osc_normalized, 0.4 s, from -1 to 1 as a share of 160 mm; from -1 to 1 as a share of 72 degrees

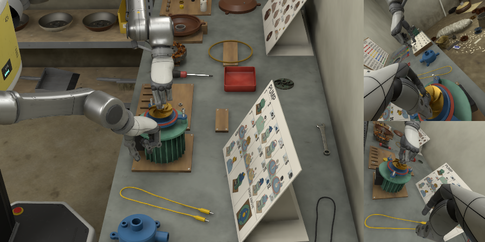R 575 -327 225, 0 0 -100, 72 70 0, 13, tips 15 30 134, 16 71 135, 7 47 81, -11 43 72. L 593 -47 189, 1 1 -100, -8 100 1, 0, tips 18 -40 122, 19 -64 123, 7 -47 72, -11 -45 63. Base. Camera 798 -1569 1246, -7 80 -59, 100 6 -4

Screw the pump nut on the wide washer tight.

[0.003, 0.003, -0.001, 0.000, 0.000, 0.000, 0.75, 0.000, 0.000, 0.000, 0.000, 0.000, 0.000, 0.000, 0.000, 0.000, 0.000, 0.000, 0.000, 0.000, -0.003, -0.002, 0.001, 0.003, -0.086, 0.99, -0.004, 0.067, 0.022, -0.007, -0.063, 0.026, 0.000, 0.000, 0.010, 0.000, 0.000, 0.010, 0.000, 0.001, 0.001]
